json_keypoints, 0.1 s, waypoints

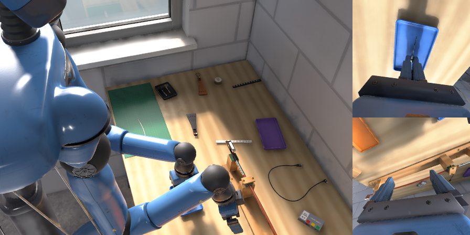R 454 -307 988, 33 -8 -94, 34 94 4, 94. L 392 -79 828, 0 0 -100, -100 8 0, 8. Camera 52 -764 2040, 28 62 -73, 91 -41 0
{"right": {"points": [414.6, -297.5, 1100.8, 435.3, -361.1, 986.0, 473.7, -253.8, 990.2]}, "left": {"points": [392.0, -78.1, 948.0, 378.1, -77.5, 828.0, 406.2, -79.7, 828.1]}}

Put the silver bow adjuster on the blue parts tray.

{"right": {"points": [415.7, -298.4, 1101.5, 435.8, -361.6, 986.4, 473.7, -254.2, 990.5]}, "left": {"points": [392.0, -78.2, 942.8, 382.3, -77.9, 822.7, 402.3, -79.4, 822.8]}}
